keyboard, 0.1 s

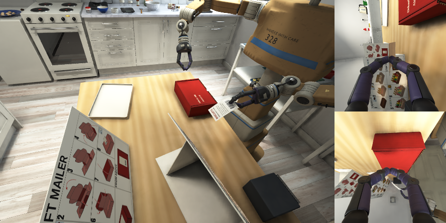R 140 472 861, 13 76 -63, 98 0 20, 0, tips 0 -8 145, 0 5 146. L 321 448 528, -92 38 -10, 37 92 11, 0, tips 0 3 146, 0 -8 146. Base. Camera 1465, 5 70 71, 100 -6 0

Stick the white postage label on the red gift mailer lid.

L> a11 r1 w21
